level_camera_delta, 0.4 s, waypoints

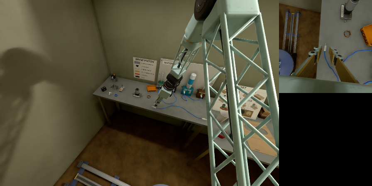R 163 755 647, -26 96 11, 39 0 92, 35. Base. Camera 1588, 0 69 72, 100 0 0

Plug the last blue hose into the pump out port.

R498545500500500500500 B500500500
